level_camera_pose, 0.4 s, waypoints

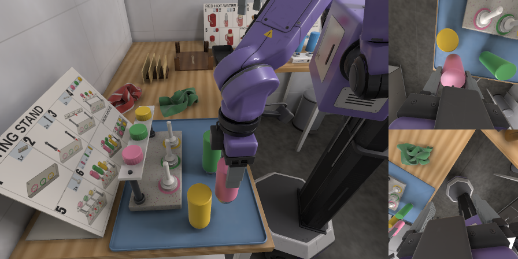R 199 149 838, 0 100 0, 67 0 74, 94. L 72 348 268, 0 100 -1, -5 1 100, 53. Camera 529, -1 66 76, 100 1 0
R550537459500600500567500574094 L518587317500600499495501600053

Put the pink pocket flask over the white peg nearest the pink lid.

R549537460500600500567500574094 L501572334500600500496500600043
